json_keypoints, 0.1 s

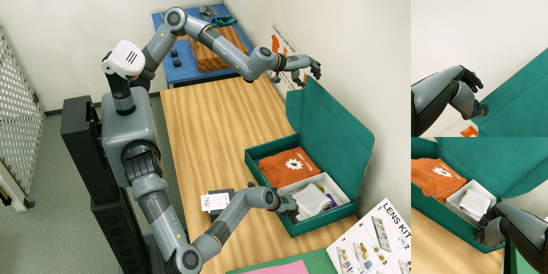R 552 -260 75, 7 1 -100, 99 11 8, 0, tips 17 40 123, 24 54 125, 6 55 124, -13 55 121. L 722 11 485, 51 0 -86, -86 1 -51, 40, tips 16 -19 123, 26 -75 125, 6 -75 124, -15 -75 121. Base. Camera 150 -935 1214, 12 71 -69, 97 -23 -6
{"right": {"points": [543.2, -261.4, 194.3, 542.3, -260.7, 73.9, 562.1, -258.5, 75.4], "thumb": [16.9, 40.0, 123.0], "index": [24.1, 54.0, 124.9], "middle": [5.6, 54.9, 124.5], "ring": [-13.3, 55.5, 120.7]}, "left": {"points": [660.7, 10.9, 587.5, 696.7, 11.0, 469.2, 747.9, 10.7, 499.9], "thumb": [16.4, -18.9, 123.2], "index": [26.1, -74.9, 124.5], "middle": [5.6, -75.2, 124.5], "ring": [-15.1, -75.3, 120.7]}, "base": [0.0, 0.0, 0.000]}

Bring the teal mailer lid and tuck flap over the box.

{"right": {"points": [537.0, -261.7, 194.1, 536.0, -261.0, 73.7, 555.9, -259.0, 75.2], "thumb": [19.0, 55.8, 117.0], "index": [23.3, 43.7, 120.9], "middle": [5.6, 50.5, 122.5], "ring": [-13.4, 54.4, 120.3]}, "left": {"points": [659.8, 11.0, 588.0, 695.8, 11.1, 469.7, 747.1, 10.7, 500.4], "thumb": [16.2, -18.5, 123.3], "index": [26.0, -74.7, 124.6], "middle": [5.6, -74.6, 124.0], "ring": [-15.6, -75.8, 120.7]}}
